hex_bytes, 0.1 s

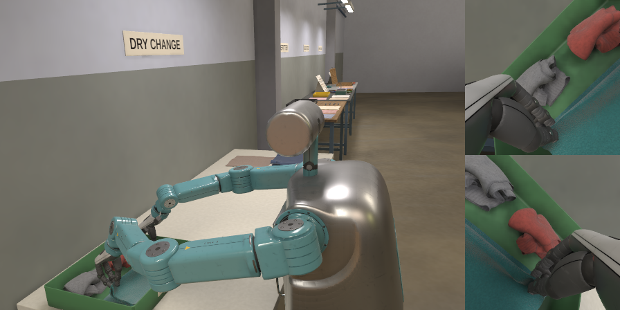R -337 670 1207, 10 99 -3, -93 10 35, 2, tips 15 38 126, 21 54 126, 5 55 127. L -412 673 1003, 10 99 -3, 93 -11 -36, 1, tips 15 -33 125, 21 -49 125, 5 -50 125. Base. Camera 1539, -1 26 96, 100 5 0

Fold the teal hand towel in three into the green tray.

7F883783E8118017FDFFF8008008008008008008008008007FE7C0843800800800FFF800800800800800800800800800800800800
